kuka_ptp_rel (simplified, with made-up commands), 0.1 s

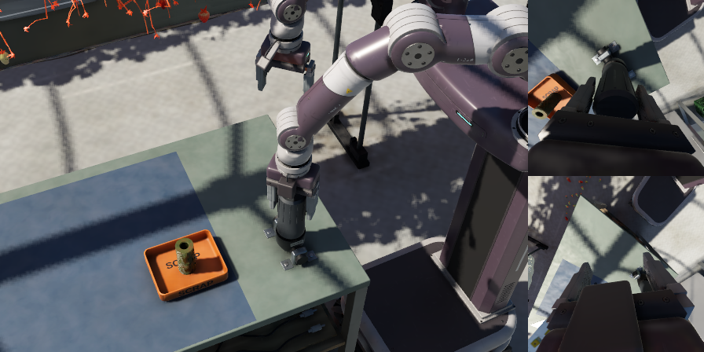R joints 7 13 37 102 0 27 127, 394 -233 228, -1 0 -100, -72 70 0, 94. L joints -23 50 24 70 0 36 67, 490 6 135, -1 1 -100, -69 73 2, 70. Torso joints 844. Base. Camera 935 814 1278, -28 -60 -75, -91 42 0

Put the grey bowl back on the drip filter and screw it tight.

L: PTP_REL {A1 -0.01, A2 0.11, A3 -0.09, A4 -0.14, A5 -0.31, A6 0.17, A7 -1.18}
L: GRIP(44.9)
